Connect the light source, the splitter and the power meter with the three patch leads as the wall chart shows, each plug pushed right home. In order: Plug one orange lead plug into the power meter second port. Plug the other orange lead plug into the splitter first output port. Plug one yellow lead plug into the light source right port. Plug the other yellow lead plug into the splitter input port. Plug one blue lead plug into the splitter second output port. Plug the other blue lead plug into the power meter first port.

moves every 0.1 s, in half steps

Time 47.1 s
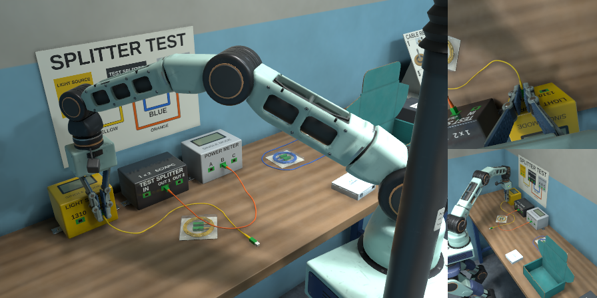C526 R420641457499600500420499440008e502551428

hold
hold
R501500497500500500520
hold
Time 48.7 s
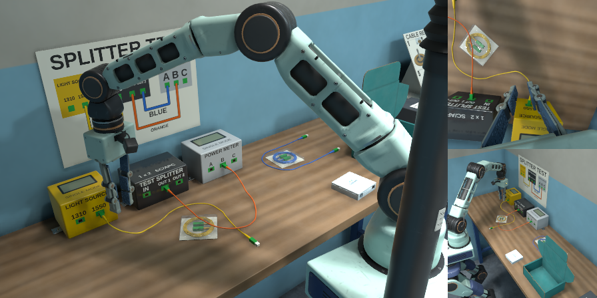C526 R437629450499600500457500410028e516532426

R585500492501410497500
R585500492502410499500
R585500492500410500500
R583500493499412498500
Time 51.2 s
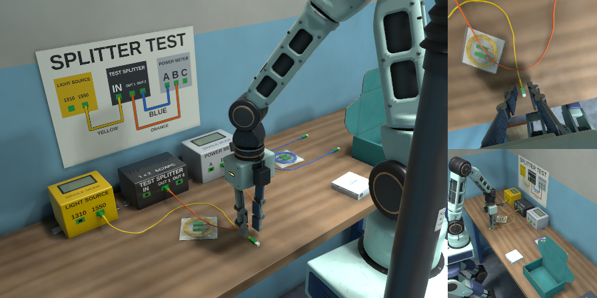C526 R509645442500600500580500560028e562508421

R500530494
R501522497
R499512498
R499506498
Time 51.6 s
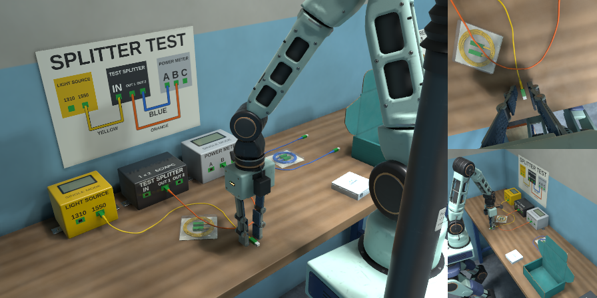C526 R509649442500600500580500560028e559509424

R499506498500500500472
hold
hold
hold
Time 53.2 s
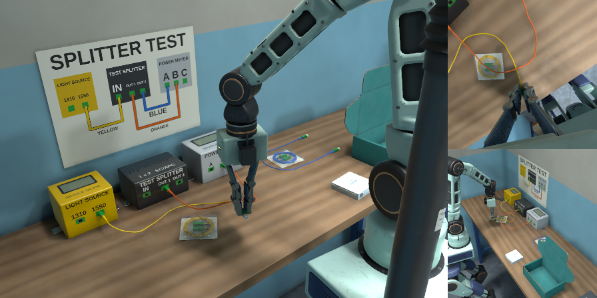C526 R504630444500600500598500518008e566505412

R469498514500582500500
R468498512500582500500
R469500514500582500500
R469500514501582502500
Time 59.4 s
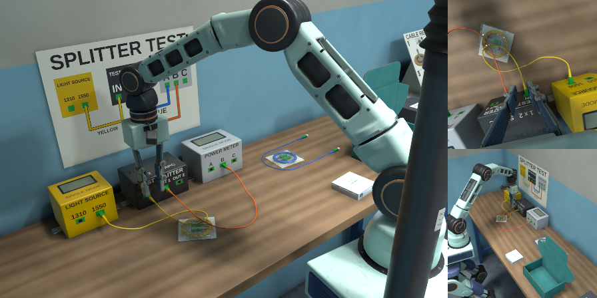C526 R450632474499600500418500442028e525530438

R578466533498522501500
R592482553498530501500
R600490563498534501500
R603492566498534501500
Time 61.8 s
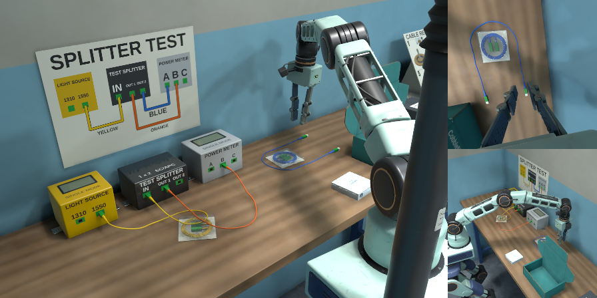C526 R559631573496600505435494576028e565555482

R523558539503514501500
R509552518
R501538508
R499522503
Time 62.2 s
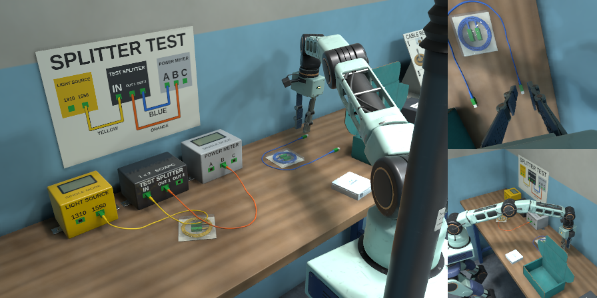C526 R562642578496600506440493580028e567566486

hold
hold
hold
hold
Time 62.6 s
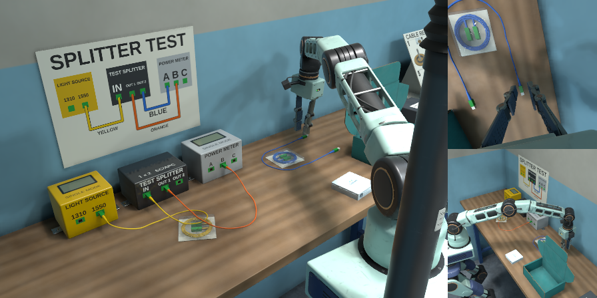C526 R562643578496600506440493580028e567565486

R503516497
R504528492
R502528495
R501520497
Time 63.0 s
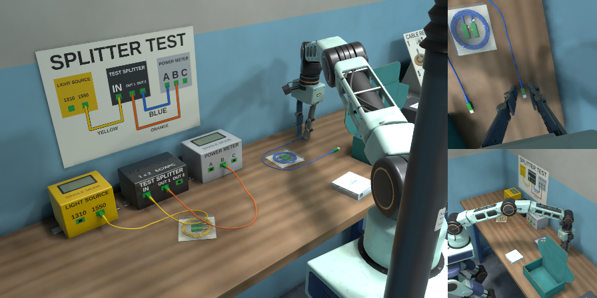C526 R563648577496600506440493580028e566564486

R502512499
hold
R500504500
R500504500498500501472
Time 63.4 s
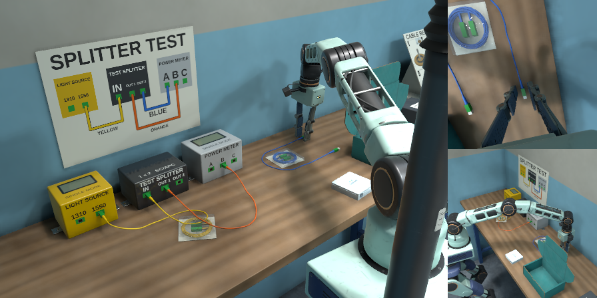C526 R563649577496600506440493580028e566564486

hold
R500504500500500500500
hold
hold
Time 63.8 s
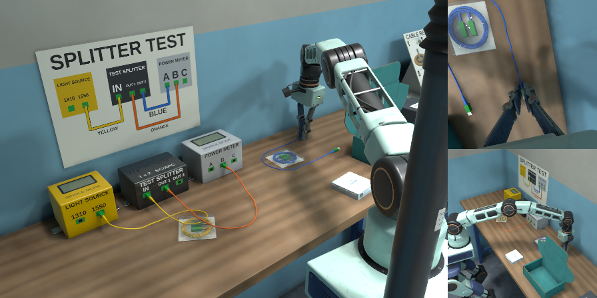C526 R563649577496600506440493580008e566565486

hold
hold
hold
R499478498500496500500
R500454496500492500500
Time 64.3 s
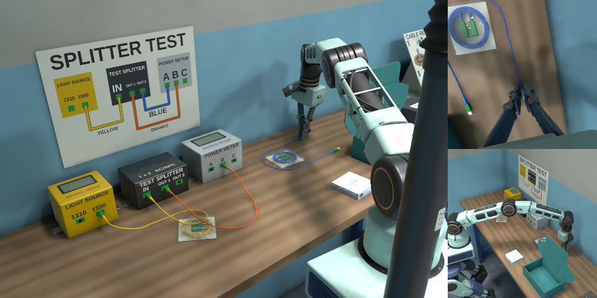C526 R563648577496600506439493579008e566564486

R500426494500486500500
R498408488500478500500
R490408474499470498500
R482424456497462499500
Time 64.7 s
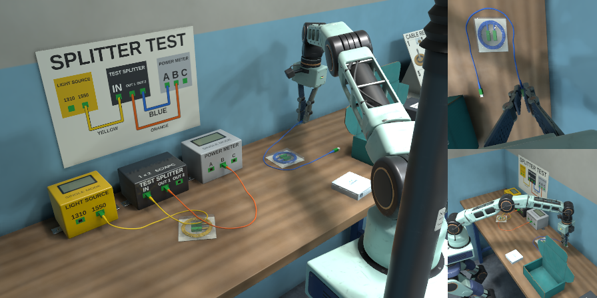C526 R562630574495600505428493569008e567555482

R469450433497454497500
R462472414497446497500
R457484401499442496500
R456488399499442496500
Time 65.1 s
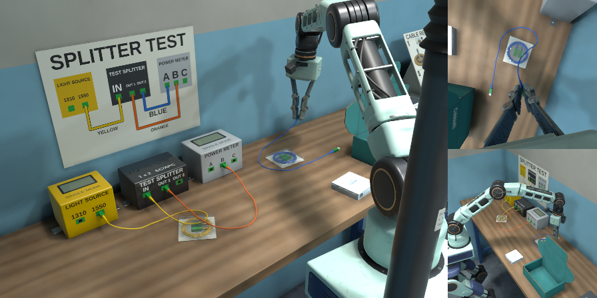C526 R554622557496600503407495536008e564536469

R454488398497440497500
R454490398496440495500
R452490398498444494500
R446492399499446496500
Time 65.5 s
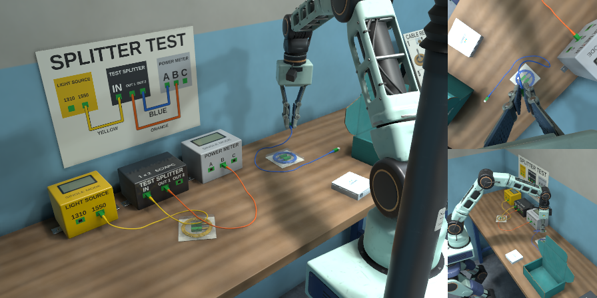C526 R544620535498600501400498492008e562521453

R437494404499452498500
R428498407499456498500
R418502411497464497500
R412506417497472499500
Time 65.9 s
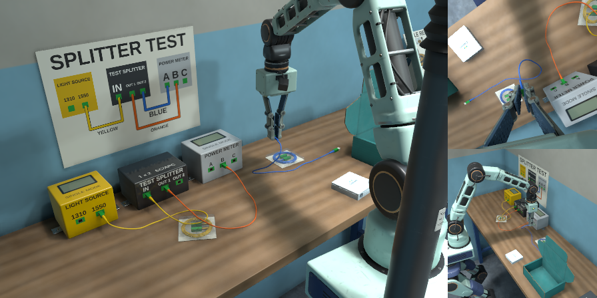C526 R529620514500600501408500460008e561514440

R405508426498480501500
R400510430500486500500
R399512435500490500500
R397512435498490501500
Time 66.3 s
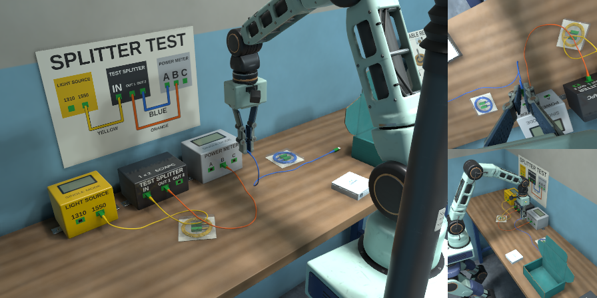C526 R507622499500600501414501449008e555514435

R397512435498490501500
R397512435498490501500
R404514442501490502500
R409518448501492502500
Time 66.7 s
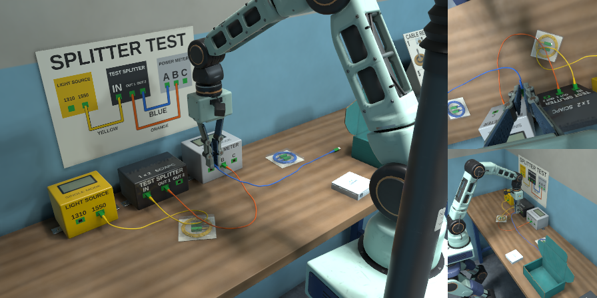C526 R485624486501600500418501443008e546516435

R421534471499494503500
R437550498499496503500
R456558518
R469556526
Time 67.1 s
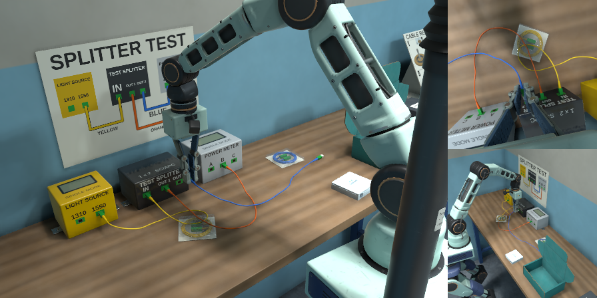C526 R471634484500600500420500440008e535524440

R481542524
R489526517
R495512508
hold
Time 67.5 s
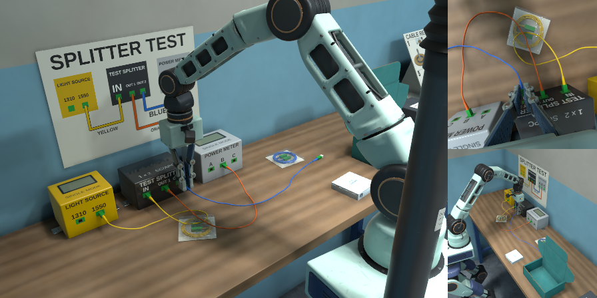C526 R468641487500600500420499440008e532528443

hold
hold
hold
hold
R497500503
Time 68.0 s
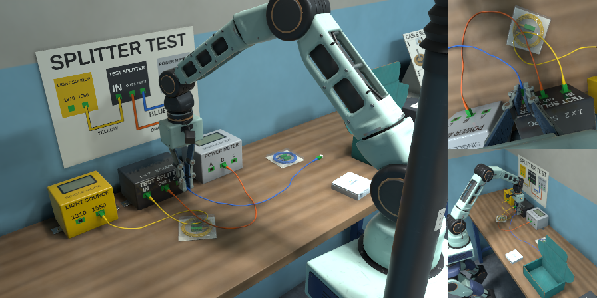C526 R468641487499600500420499440008e532528443

R494500507501498497500
R495500508
R495500508500500500500
R495500508
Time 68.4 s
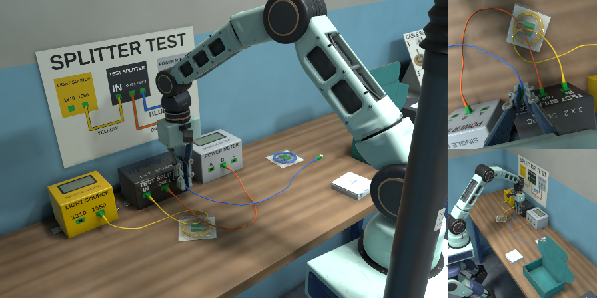C526 R467640489501600500420500440008e530530444

R493500509501500502500
R492500512503500501500
R490500514503500503500
R488500515
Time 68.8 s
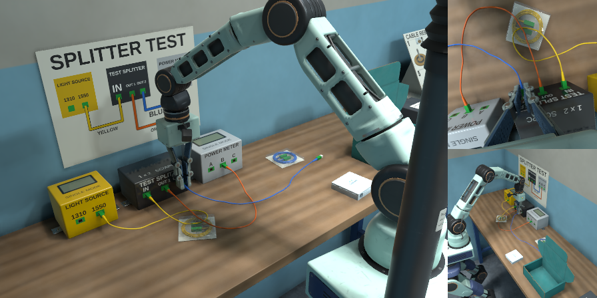C526 R467640490501600500420500440008e530530445

R487500517
R485500518
R485500518505500502500
R485500518506500504500
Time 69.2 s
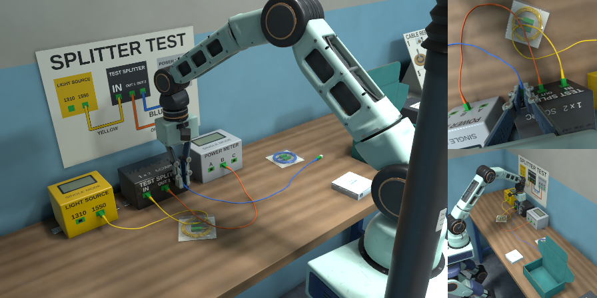C526 R466640491501600500420501440008e529532445

R484498521
R484498521
R484498521
hold
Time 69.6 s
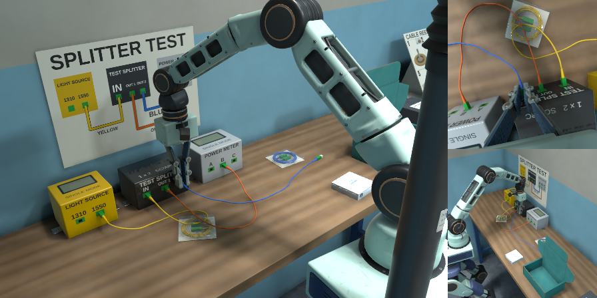C526 R465640491501600500420501440008e529532446

hold
R493500509504500505500
R500500500501500504500
R501502497501500502500
R501500497
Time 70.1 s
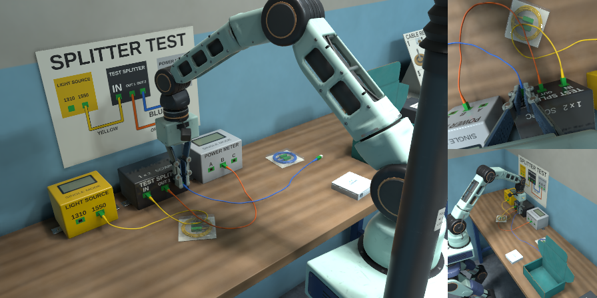C526 R466640491500600500420500440008e530531445

hold
hold
R501500497499500498520
hold
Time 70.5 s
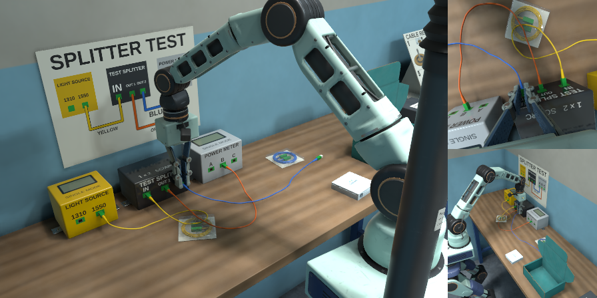C526 R466640490501600500420500440013e530531445

R502500499500500500500
hold
hold
hold
R502490495
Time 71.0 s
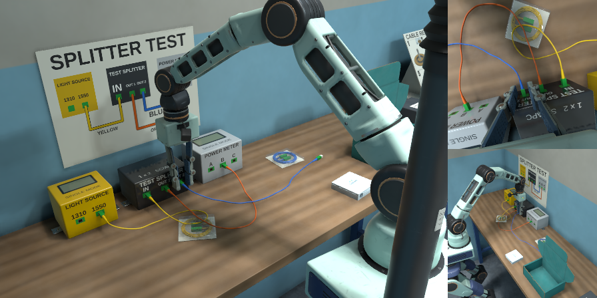C526 R466640491500600500420500440028e530531445

R508472488
R522454485500504500500
R541446491500510500500
R563454509499520498500
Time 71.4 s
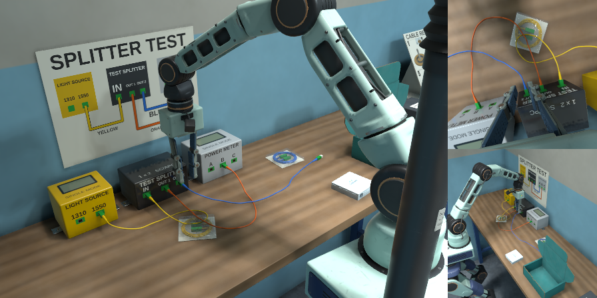C526 R471632488500600500418500443028e535525441

R586472530501532497500
R599490549501542497500
R606498557499546496500
R608502561499548496500
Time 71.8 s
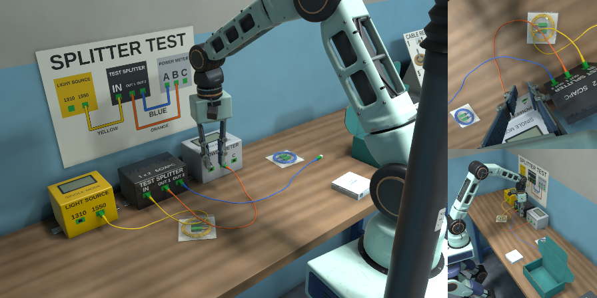C526 R491628497502600501405502468028e544519439

R610502562500546496500
R608502561500546496500
R605502559500546496500
R607502559500546496500
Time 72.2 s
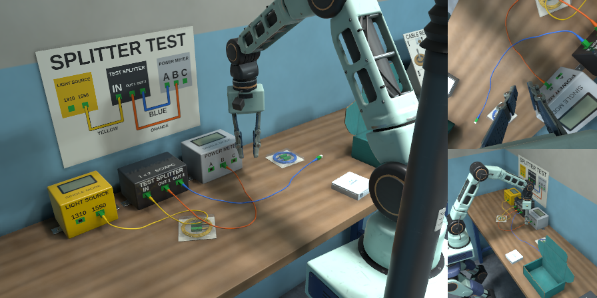C526 R515629510504600500400504503028e550518442

R609500558500546496500
R608500561499546498500
R608502561499546498500
R608504561499546496500
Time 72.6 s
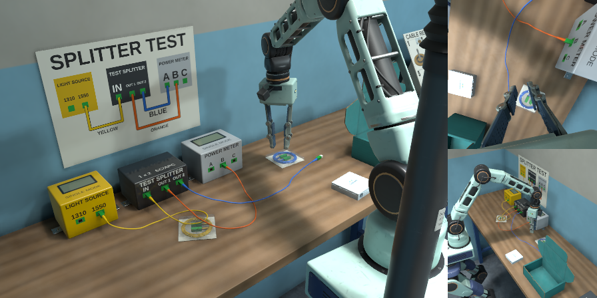C526 R538629523505600497408506538028e555520448

R605502559499546496500
R600510557500544496500
R593524551500540496500
R572542540499530498500
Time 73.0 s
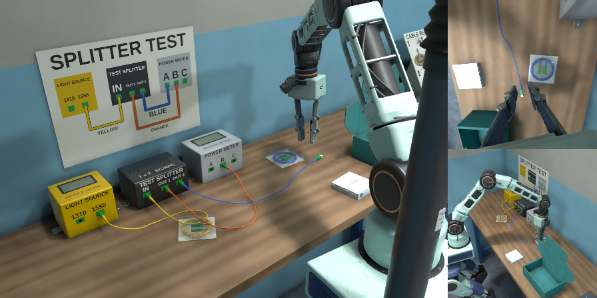C526 R560631535506600494425508565028e559526458

R545556524500518500500
R521554511502508499500
R505540502
R500524500
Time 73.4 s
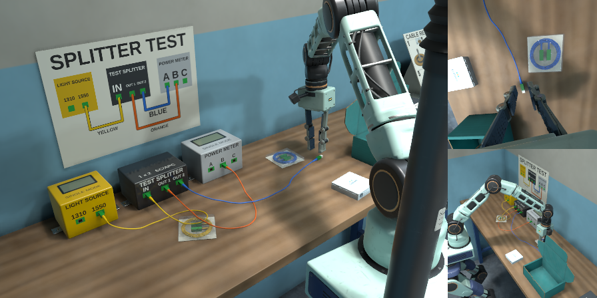C526 R566642538506600494431509572028e560532464

hold
hold
R498500501500500500500
hold
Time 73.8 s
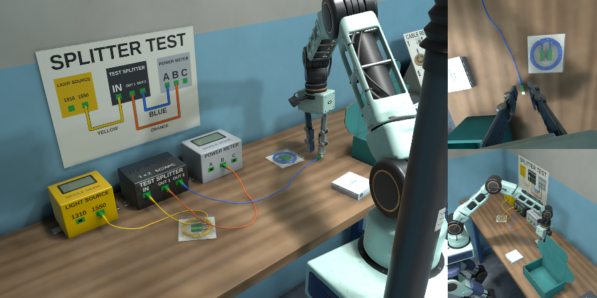C526 R566643538506600494431509572028e560532465

R500500500
R501506497
R504520494500502500500
R504528492
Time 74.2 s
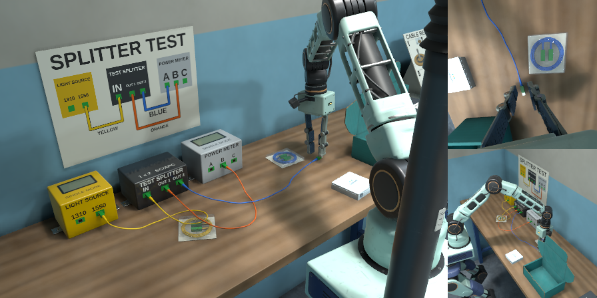C526 R566645538506600494431509572028e560533465

R502526495
R499516498
R500508500
hold
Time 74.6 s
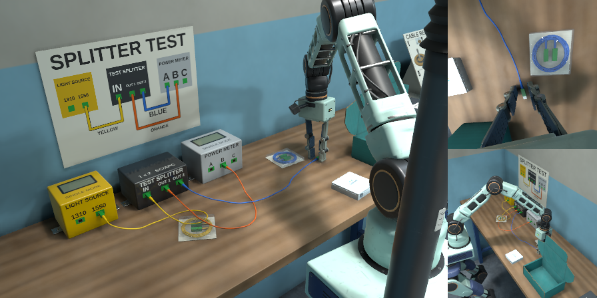C526 R567649537506600494431509572028e560533466

R500502500500500500472
hold
hold
hold
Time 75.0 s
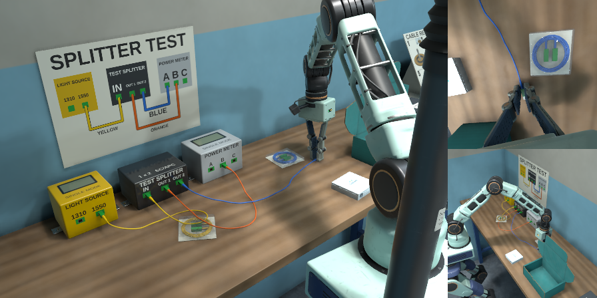C526 R567649537506600494431509572009e560534466

hold
hold
hold
hold
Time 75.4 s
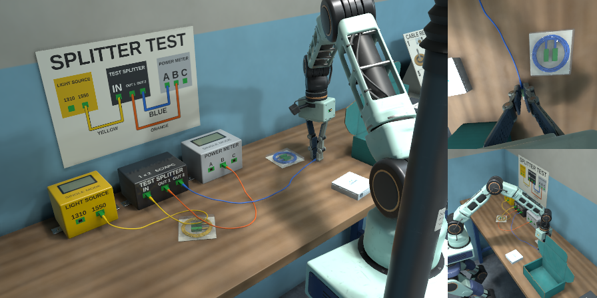C526 R567649537506600494431509572008e560534466

R500480500503500501500
R499458498504500505500
R493434494507494506500
R486426490507484508500
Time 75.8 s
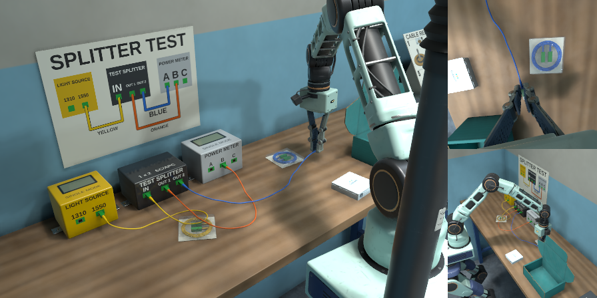C526 R566639536503600498429503570008e562529461

R467436480505468507500
R453464470501452504500
R436484464501438502500
R425492459500430500500
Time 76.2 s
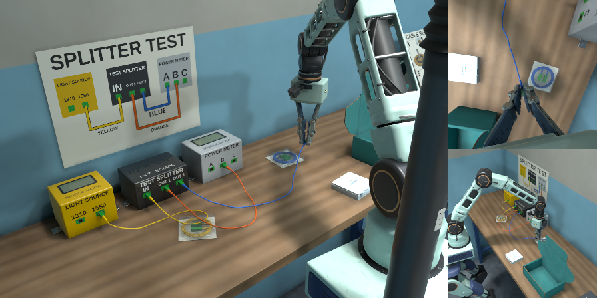C526 R555631530500600500408500538008e563521452

R423496458500426500500
R423498458500426500500
R425498459500428500500
R422498456498428501500
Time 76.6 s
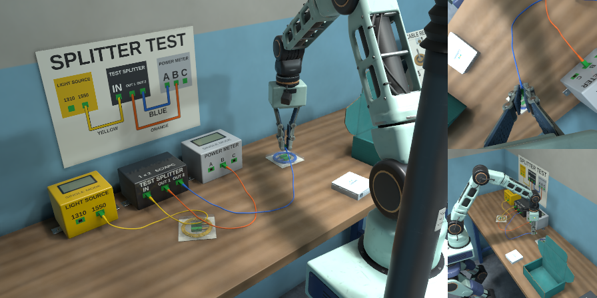C526 R538631521500600500401500483008e561518447

R420496455498432501500
R414496451500436500500
R406496447500452500500
R400498443498466501500
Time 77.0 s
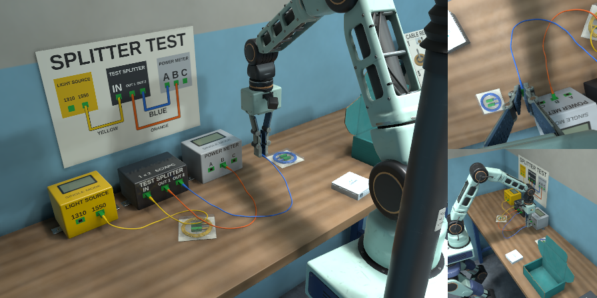C526 R518630510500600500417500444008e557517444

R398498444498482501500
R402500447
R411510460
R426522478
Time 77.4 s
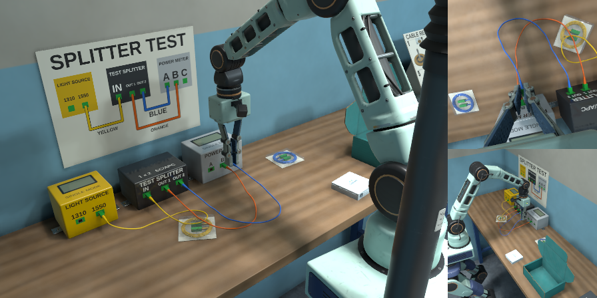C526 R498631500501600500420500440008e549518442

R445536501
R461544516
R477538519
R488526515
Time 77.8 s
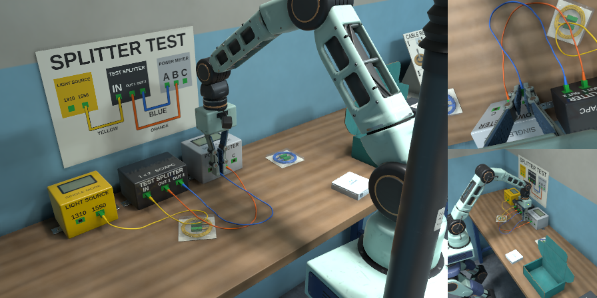C526 R490639503501600499420500440008e542525447

R496512508
hold
hold
hold
R499498503
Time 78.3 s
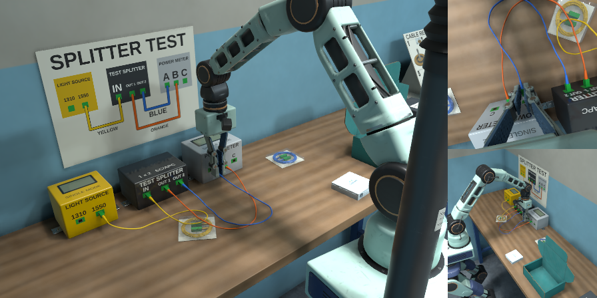C526 R490640503500600500420500440008e542526448

R496498506
R494500507
R494500507502500499500
R494500507503500501500
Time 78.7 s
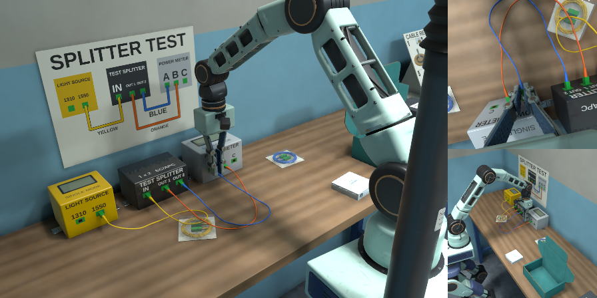C526 R489640505500600500420500440008e541526449

R493500509
R493498511
R490498512
R488498515503500503500
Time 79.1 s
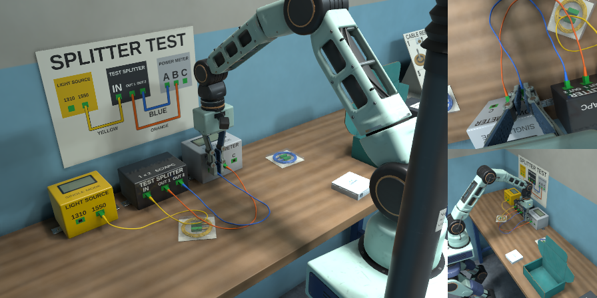C526 R489640505501600499420500440008e540527450

R485498518
R485498523506500504500
R483498523
R484498521506500504500
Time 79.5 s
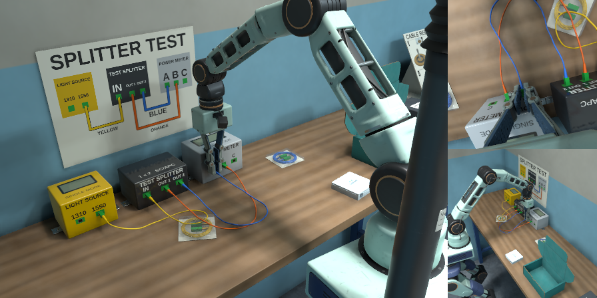C526 R487640507501600500420500440008e540528451

R486498520
R484498521
hold
hold
